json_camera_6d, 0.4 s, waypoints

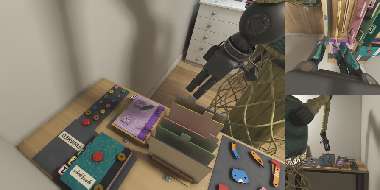R 180 -25 487, -26 51 82, -72 47 -52, 36. Base. Camera 1375, 3 -69 -72
{"arm": {"position": [0.180, -0.025, 0.487], "rotation": [0.647, 0.720, -0.250, -0.718, 0.466, -0.518], "gripper": 0.036}, "base": [0.000, 0.000, 0.000]}

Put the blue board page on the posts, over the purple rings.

{"arm": {"position": [0.210, -0.036, 0.486], "rotation": [0.790, 0.608, -0.081, -0.529, 0.607, -0.593], "gripper": 0.036}, "base": [0.000, 0.000, 0.000]}
